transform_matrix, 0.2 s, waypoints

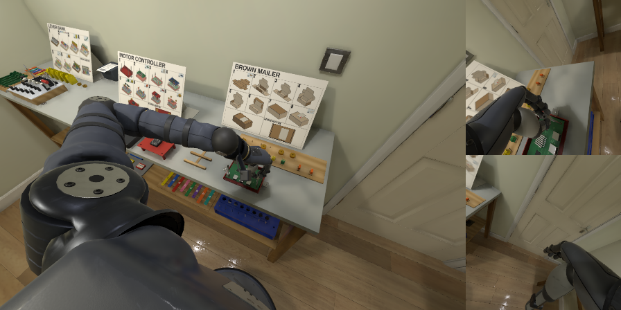R 357 -452 331, 0 0 -100, 100 0 0, 96, tips 15 -12 123, 21 106 124, 4 106 125, -13 107 122, -28 104 102. L 431 189 102, 3 -2 -100, -85 53 -4, 3, tips 15 -37 124, 23 -55 125, 6 -56 125, -10 -43 56, -22 -42 51. Base. Head 38 50. Camera 110 47 623, 50 40 -77, 62 -78 0
right matrix: 0.000 1.000 -0.001 0.357 1.000 0.000 0.001 -0.452 0.001 -0.001 -1.000 0.331; gripper: 0.096; thumb: 0.015 -0.012 0.123; index: 0.021 0.106 0.124; middle: 0.004 0.106 0.125; ring: -0.013 0.107 0.122; little: -0.028 0.104 0.102
left matrix: -0.531 -0.847 0.028 0.431 -0.848 0.530 -0.023 0.189 0.004 -0.036 -0.999 0.102; gripper: 0.003; thumb: 0.015 -0.037 0.124; index: 0.023 -0.055 0.125; middle: 0.006 -0.056 0.125; ring: -0.010 -0.043 0.056; little: -0.022 -0.042 0.051
base: 0.000 0.000 0.000
head: 0.670 0.880

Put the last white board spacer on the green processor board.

right matrix: 0.000 1.000 0.000 0.357 1.000 0.000 0.001 -0.452 0.001 0.000 -1.000 0.331
left matrix: -0.530 -0.847 0.029 0.431 -0.848 0.530 -0.023 0.190 0.004 -0.037 -0.999 0.095; gripper: 0.000; thumb: 0.017 -0.046 0.121; index: 0.022 -0.049 0.123; middle: 0.006 -0.052 0.123; ring: -0.010 -0.042 0.056; little: -0.021 -0.041 0.051
head: 0.667 0.880
